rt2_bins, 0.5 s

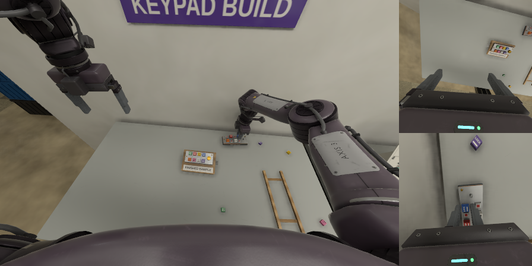R 632 -244 43, 0 0 -100, -100 0 0, 23. L 432 275 431, 0 0 -100, 0 -100 0, 110. Base. Head 0 51. Camera 133 1 693, 62 0 -78, 0 -100 0

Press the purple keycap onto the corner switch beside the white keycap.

0 128 127 139 128 128 126 202 128 128 128 128 128 128 0 128 128 128 128 128
